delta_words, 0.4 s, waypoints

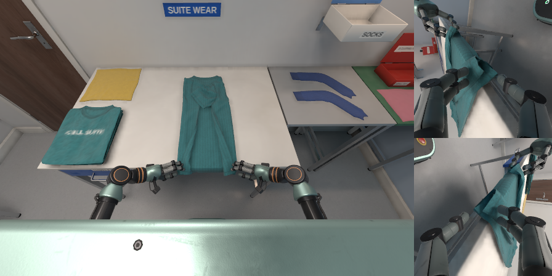R 138 683 251, -76 57 30, -53 -82 21, 50, tips 0 -34 146, 12 33 146, -12 33 146. L -131 679 250, 76 57 31, -52 82 -22, 50, tips 0 35 145, 12 -33 146, -12 -33 146. Base. Head 0 58. Camera 1480, 0 85 53, 100 0 0

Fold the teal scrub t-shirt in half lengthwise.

R left 31 down 1 away 1 tipaway 0 open 1t500501500i500500500m500500500 L right 31 down 1 away 1 tipaway 0 close 1t500498500i500501500m500500500 B500500500
